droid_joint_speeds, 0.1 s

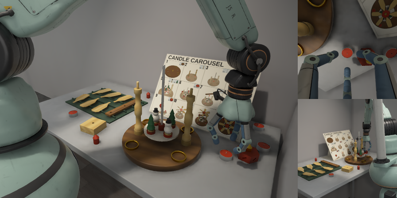R joints 44 43 95 9 37 19, 366 -374 59, 0 0 -100, 35 -94 0, 52, tips 0 -34 146, 30 17 147, -29 17 146. Torso joints 279. Base. Camera -151 -427 399, 77 50 -40, 55 -83 1

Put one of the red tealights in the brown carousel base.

[0.00, 0.18, -0.06, 0.03, -0.12, -0.03, 0.64, 0.000, 0.000, 0.000, 0.000, 0.000, 0.000, 0.000, 0.000, 0.000, 0.000, 0.000, 0.000, 0.00]
